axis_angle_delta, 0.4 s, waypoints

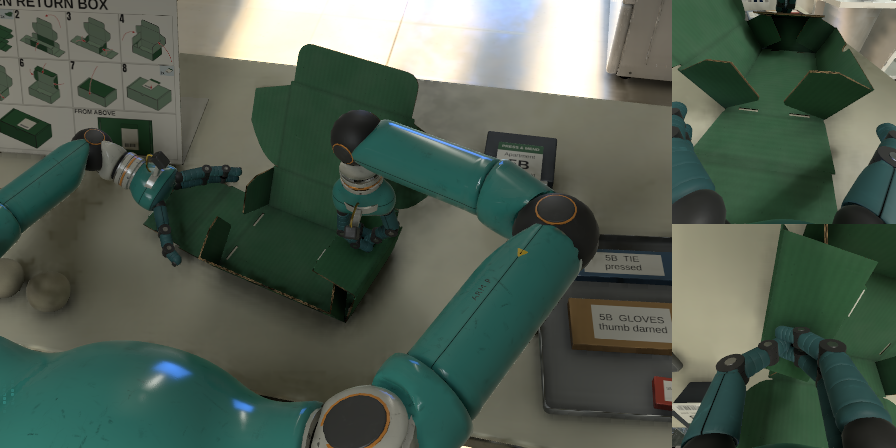R 544 -118 99, 10 -1 -100, -5 100 -1, 0, tips 0 -2 142, 12 -1 143, -12 -1 143. L 578 160 46, -13 -91 -40, -99 15 -2, 126, tips 0 102 126, 12 -101 130, -12 -102 129. Base. Camera -245 -333 1061, 63 21 -75, 25 -97 -6

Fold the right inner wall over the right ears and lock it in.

right position: 0.0 0.1 -0.3; rotation: -0.93 -0.36 0.08 0.4; thumb: 0.0 2.0 -1.3; index: 0.0 -1.5 -0.9; middle: 0.0 -1.6 -0.9
left position: 2.0 -2.6 -1.8; rotation: 0.01 -0.16 -0.99 5.5; thumb: 0.0 0.0 0.0; index: 0.0 -0.1 -0.1; middle: 0.0 0.0 0.0
base: 0.0 0.0 0.0
